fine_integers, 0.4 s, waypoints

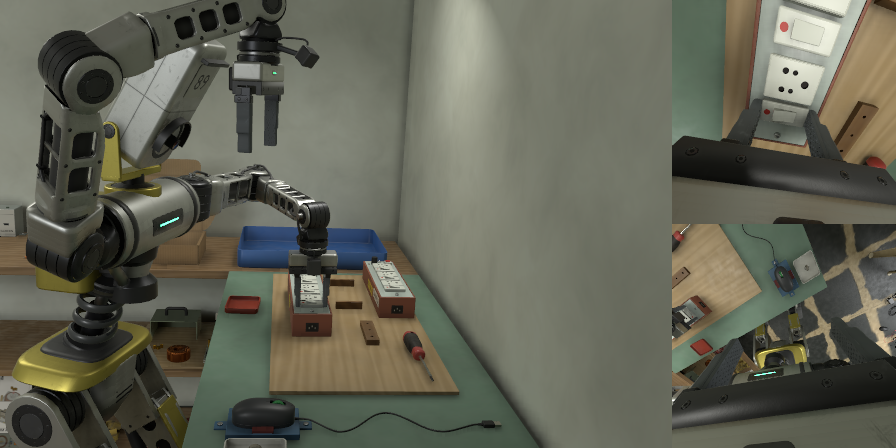R 320 -112 1291, 0 0 -100, 0 -100 0, 110. L 308 326 878, 1 0 -100, 94 33 1, 53. Base. Camera 660 -1086 1390, -20 95 -22, 97 22 5
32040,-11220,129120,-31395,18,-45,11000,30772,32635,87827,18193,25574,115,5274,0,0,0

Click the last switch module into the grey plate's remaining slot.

32304,-11064,129087,-31418,13,0,11000,30810,32560,88084,18316,25518,-10,4274,4,0,0
